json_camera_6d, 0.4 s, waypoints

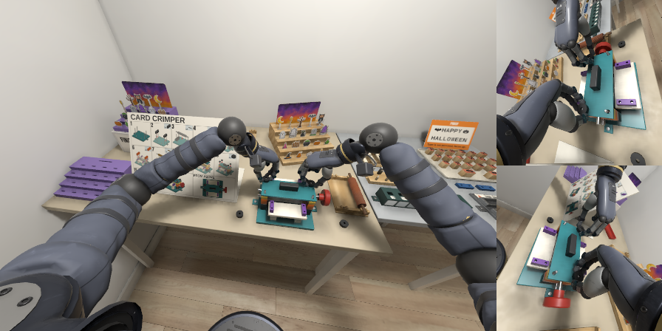R 209 59 549, 0 74 67, -90 -29 33, 15, tips 14 31 124, 24 59 124, 5 62 124, -10 40 61, -21 40 55. L 59 41 569, -1 74 67, -91 27 -31, 15, tips 17 -32 124, 24 -64 126, 5 -58 124, -9 -40 60, -21 -40 55. Base. Camera 522, 0 -74 -67
{"right": {"position": [0.209, 0.059, 0.549], "rotation": [-0.437, 0.602, -0.669, -0.900, -0.289, 0.328], "gripper": 0.015, "thumb": [0.014, 0.031, 0.124], "index": [0.024, 0.059, 0.124], "middle": [0.005, 0.062, 0.124], "ring": [-0.010, 0.040, 0.061], "little": [-0.021, 0.040, 0.055]}, "left": {"position": [0.059, 0.041, 0.569], "rotation": [0.408, 0.614, -0.676, -0.913, 0.268, -0.307], "gripper": 0.015, "thumb": [0.017, -0.032, 0.124], "index": [0.024, -0.064, 0.126], "middle": [0.005, -0.058, 0.124], "ring": [-0.009, -0.040, 0.060], "little": [-0.021, -0.040, 0.055]}, "base": [0.000, 0.000, 0.000]}

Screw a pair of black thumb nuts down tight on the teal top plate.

{"right": {"position": [0.209, 0.057, 0.552], "rotation": [-0.902, 0.290, -0.320, -0.432, -0.601, 0.672], "gripper": 0.000, "thumb": [0.021, 0.069, 0.104], "index": [0.021, 0.044, 0.117], "middle": [0.005, 0.044, 0.115], "ring": [-0.010, 0.041, 0.058], "little": [-0.021, 0.041, 0.052]}, "left": {"position": [0.061, 0.043, 0.567], "rotation": [-0.374, 0.618, -0.691, -0.928, -0.251, 0.276], "gripper": 0.000, "thumb": [0.014, -0.042, 0.120], "index": [0.022, -0.054, 0.123], "middle": [0.006, -0.058, 0.124], "ring": [-0.010, -0.040, 0.058], "little": [-0.021, -0.041, 0.052]}, "base": [0.000, 0.000, 0.000]}
